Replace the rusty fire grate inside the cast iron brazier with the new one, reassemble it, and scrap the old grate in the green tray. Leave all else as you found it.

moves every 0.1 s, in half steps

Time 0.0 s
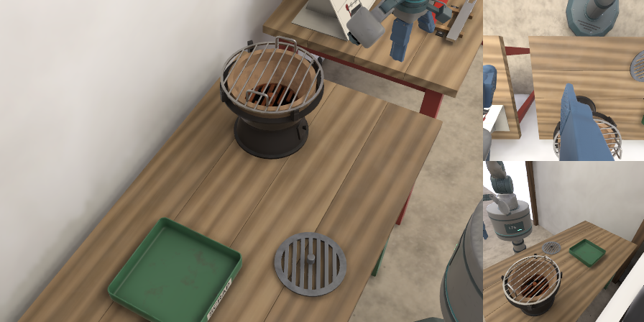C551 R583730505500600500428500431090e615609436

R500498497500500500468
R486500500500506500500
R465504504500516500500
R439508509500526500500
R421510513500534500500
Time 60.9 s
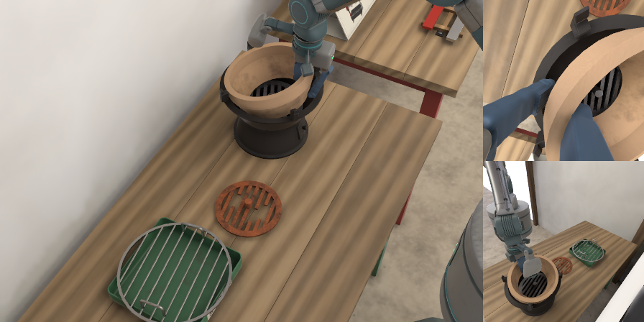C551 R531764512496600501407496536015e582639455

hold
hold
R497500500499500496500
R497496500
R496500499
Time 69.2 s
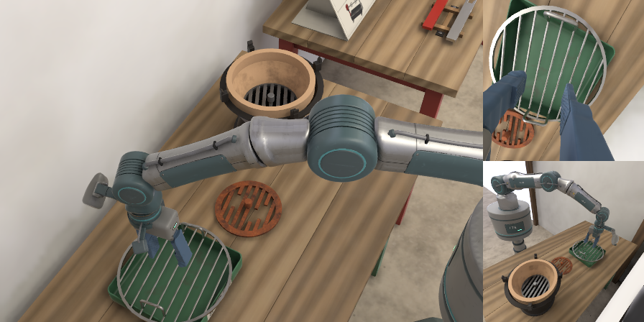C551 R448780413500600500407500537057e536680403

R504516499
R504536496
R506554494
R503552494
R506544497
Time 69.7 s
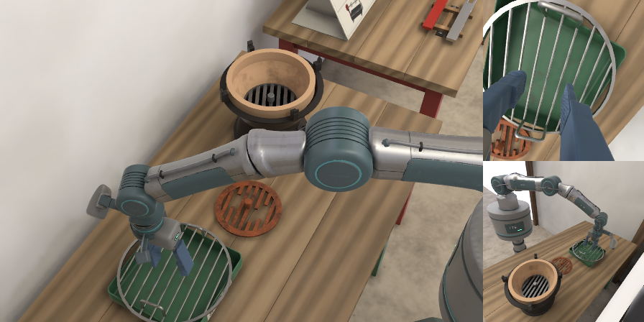C551 R448790412500600500407500537057e535688403

R504528499
R503516500
R503512500
R503506500
hold
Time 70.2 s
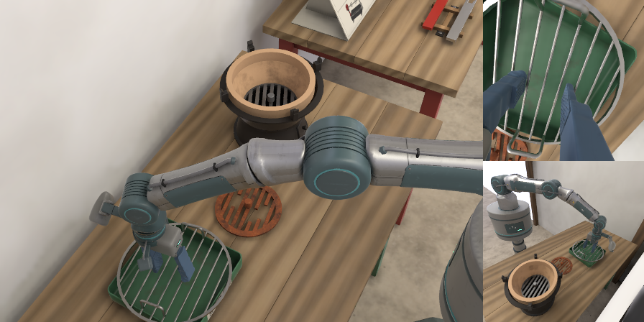C551 R448794412500600500407500537057e535692403

R507508499
R511508497
R510510499
R506504500
R506506500
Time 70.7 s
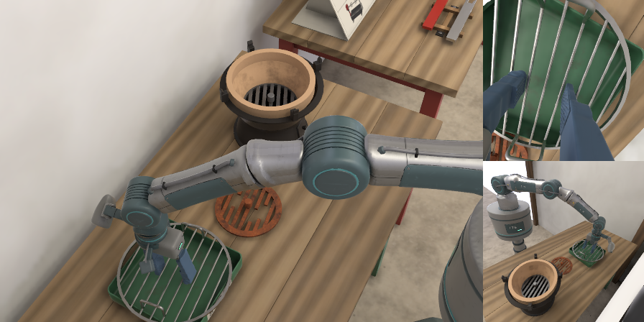C551 R449797412500600500407500537057e535692403

R506510500
R504506499
hold
hold
R504498501500500500491
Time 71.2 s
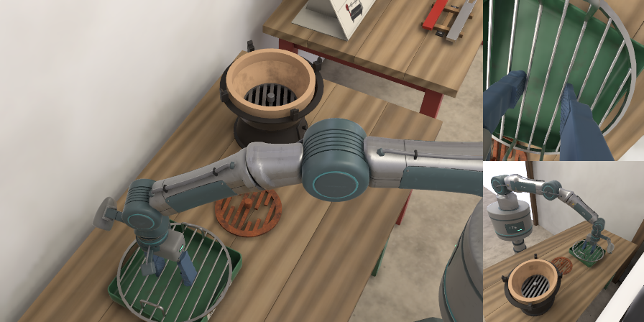C551 R449799411500600500407500537057e535693403

hold
hold
R503496500
R504496499500500500490
hold
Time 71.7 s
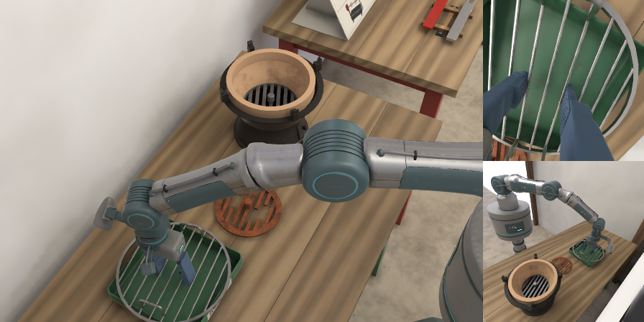C551 R449799412500600500407500537053e535694403

hold
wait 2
R503474500
R504448501
R506414509
R514396517
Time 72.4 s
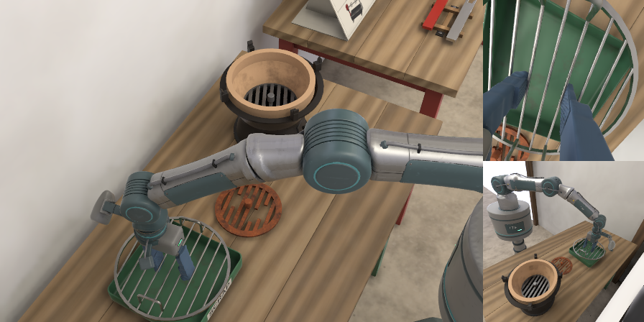C551 R449793412500600500407500537053e535685403

R522390537500500500500
R532396553
R539406568
R542416577
R546428584
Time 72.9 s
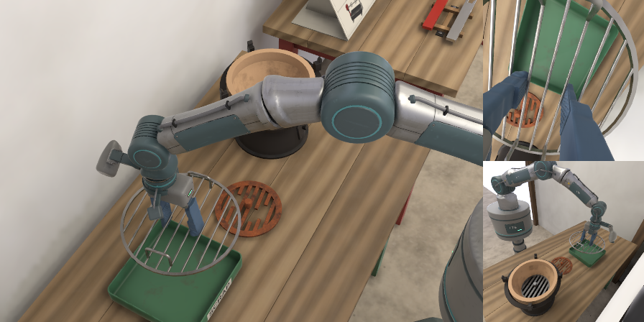C551 R456767426499600500407499537053e542662410

R549438590
R553444594
R553450597
R554454598
R554460598
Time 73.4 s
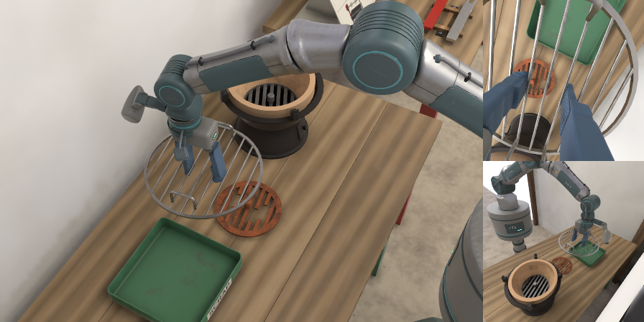C551 R469754450499600500407499536053e551650422

R556464599
R556466599
R556468599
R556470599
R556474602
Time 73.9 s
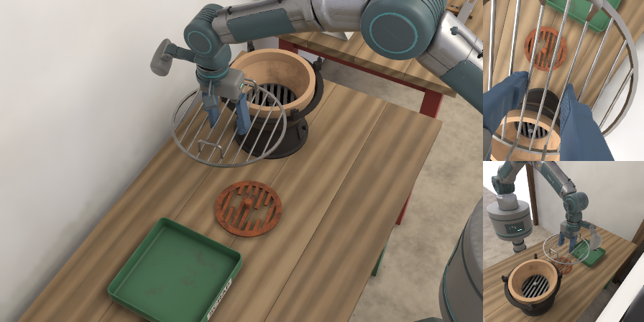C551 R481747474500600500407500536053e560645434

R556476602500502500500
R556478602
R557482601
R559488602
R557496601
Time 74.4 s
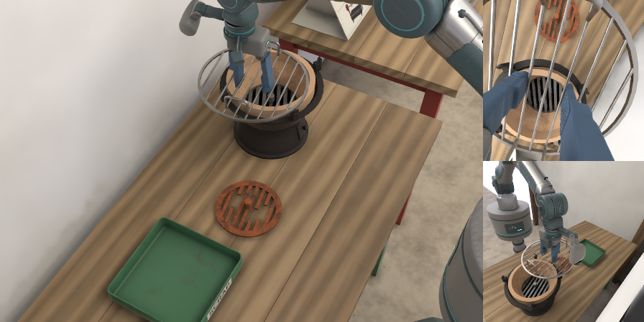C551 R497743503499600499407500537053e567646447

R553508597
R549524587
R533536560
R518538530
R507522507
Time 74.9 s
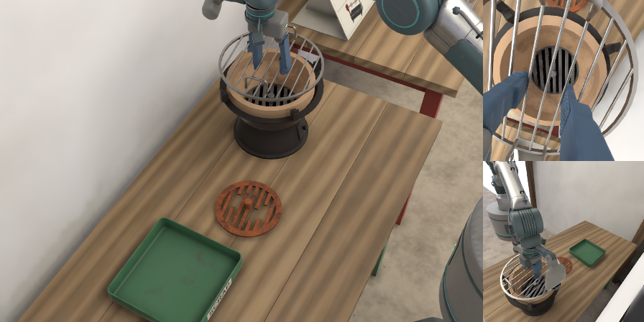C551 R506751522499600499407500537053e571656458

hold
hold
hold
hold
R500496494
R500496494
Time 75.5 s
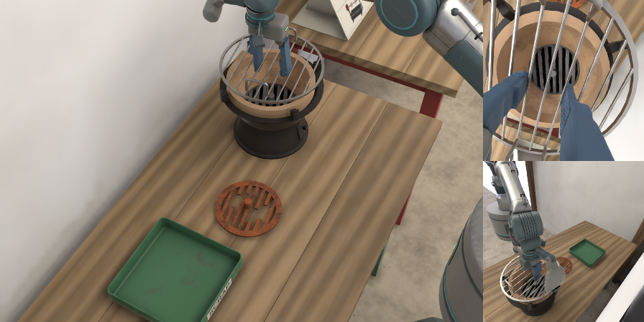C551 R507752522499600500407500537053e571656458

hold
hold
R504512496
R506528494
R506532494
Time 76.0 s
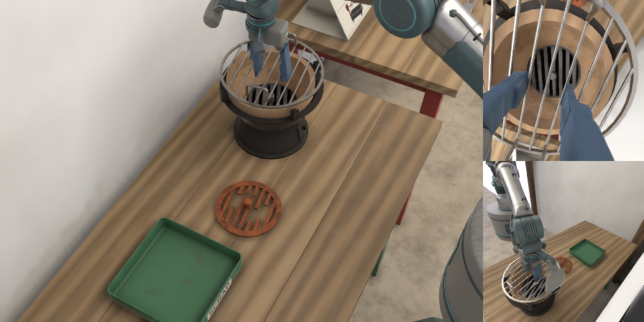C551 R507756521499600500407500537053e570657458

R503522497
R503514497
R501510499
R503504497
R501500499
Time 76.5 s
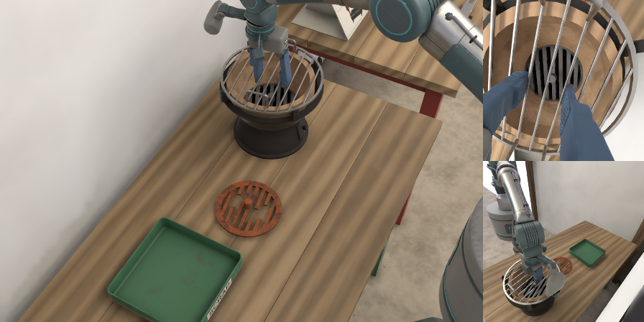C551 R507760521500600500407500537053e569660459

hold
hold
R500502500501500501510
R497502500501500501504
hold
R501492499
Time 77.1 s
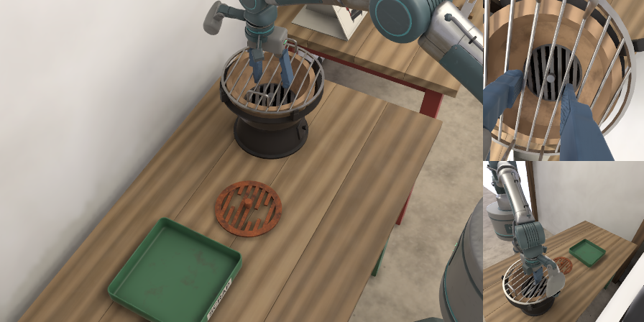C551 R506761522500600500407500537058e569660459

R501474499
R501452499
R501422499
R500404492499500499475
R493410462
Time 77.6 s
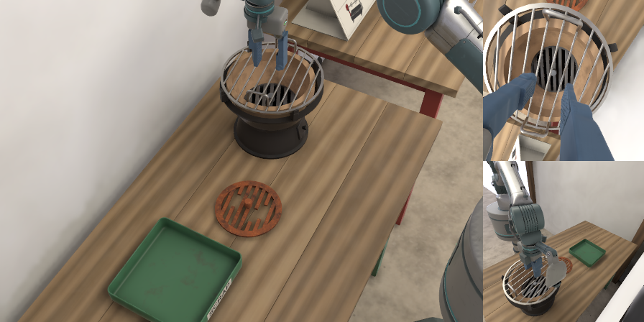C551 R506744521500600500407500537034e571654457

R487436424
R481462395500500500500
R478482387
R476496384
R477502385
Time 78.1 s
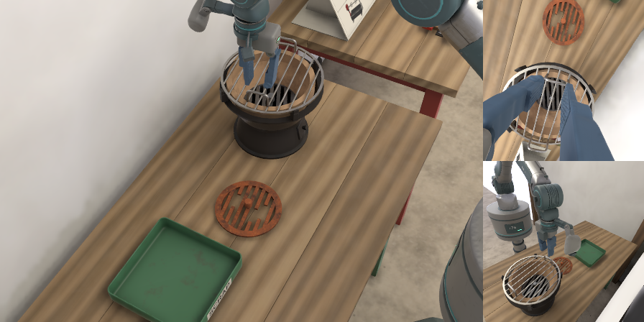C551 R500738494500600500407500537032e571638443

R478512387
R480524388
R481544395
R484562407
R488580425
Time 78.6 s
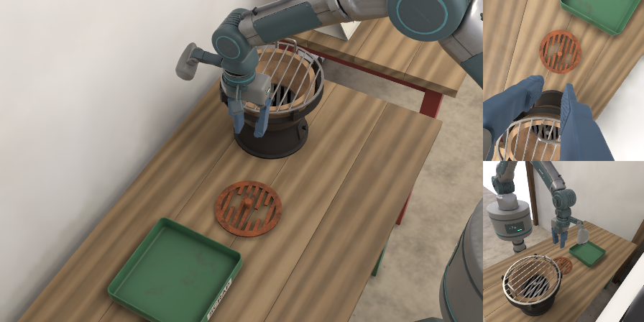C551 R495747470500600500407500537032e567634430

R491594439
R495604455
R497608466
R499606479
R500602486
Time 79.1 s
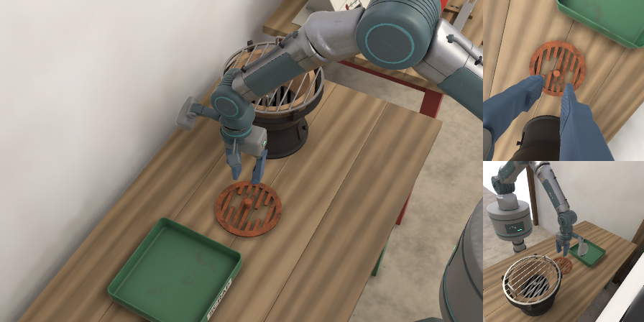C551 R492777458500600500407501537032e556646429

R501582493
R504558496
R504528499
R503508500
hold
hold
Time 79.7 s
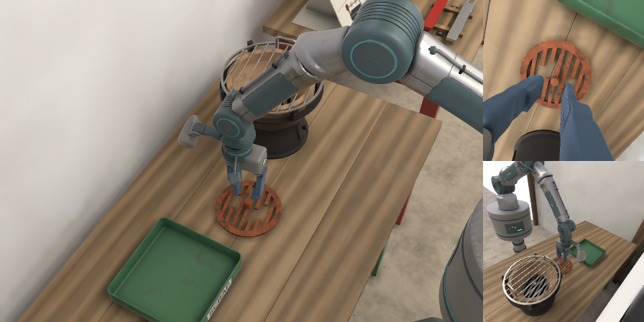C551 R492788457500600500407500537032e552655430

hold
hold
hold
R503496503
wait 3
R506520497
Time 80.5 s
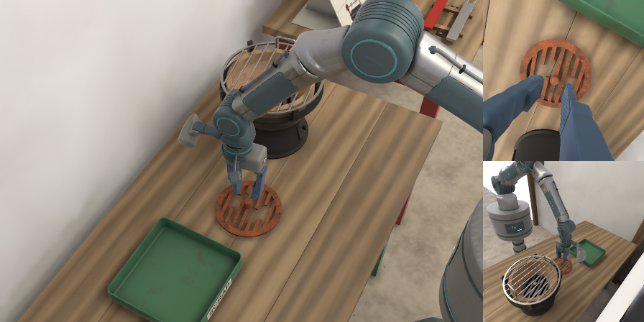C551 R492788458500600500407500537032e552655431

R507546496
R510560496
R509556497
R507544499
R504530499501500501490
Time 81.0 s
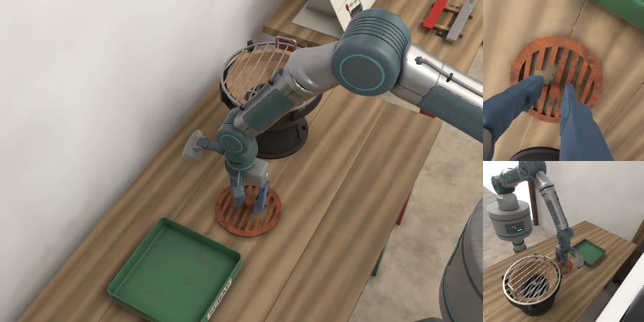C551 R493801457500600500407500537032e549663432

R507514499
hold
R507496499
R504496499
R503496500500500500478
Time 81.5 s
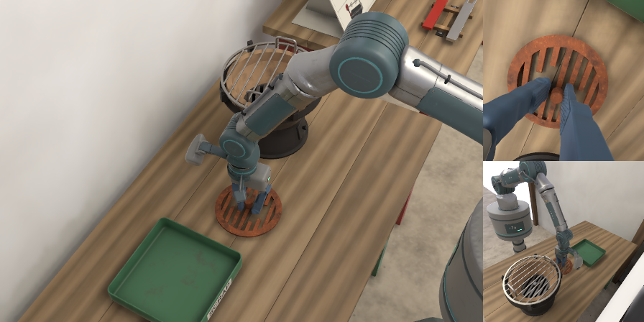C551 R494803457500600500407500537022e549664432

hold
hold
hold
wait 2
R501476499
R500454497
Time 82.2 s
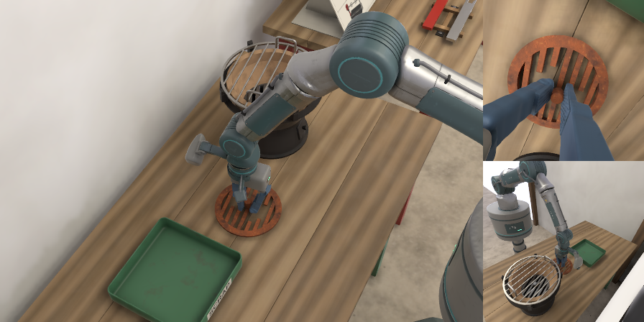C551 R494803457500600500407500537017e549664432

R489430486
R476418467
R455426446
R443444430
R434464422
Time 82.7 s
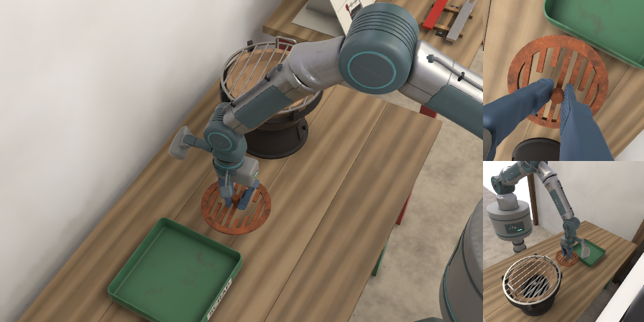C551 R486787447500600500407500537017e549655423

R431470419
R433478417
R433484417
R433492417
R431498416
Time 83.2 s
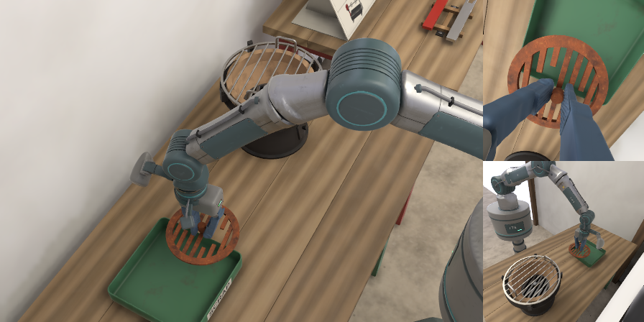C551 R469783428500600500407500537017e543661410

R434512419
R441528426
R461550449
R480562474
R497560494
